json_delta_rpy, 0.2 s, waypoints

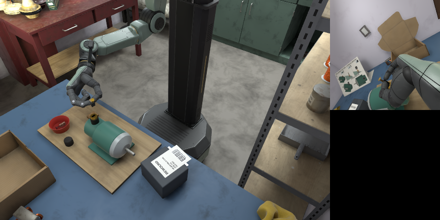R 660 152 176, 11 94 -32, 99 -14 -8, 0, tips 22 42 129, 24 68 131, 8 54 76, -13 51 68. Base. Camera 976 764 771, -54 -47 -70, -66 75 0

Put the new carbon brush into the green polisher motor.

{"arm": {"position": {"x": 9.7, "y": 7.3, "z": 3.6}, "rotation": {"roll": 8.5, "pitch": -0.8, "yaw": 5.5}, "thumb": {"thumb_x": 1.1, "thumb_y": 7.7, "thumb_z": -3.4}, "index": {"index_x": 1.2, "index_y": -7.0, "index_z": -3.6}, "middle": {"middle_x": 0.0, "middle_y": -0.7, "middle_z": 0.5}, "ring": {"ring_x": 0.0, "ring_y": -0.8, "ring_z": 0.5}}, "base": {"forward": -0.2, "left": 0.0, "turn_left": 0.0}}
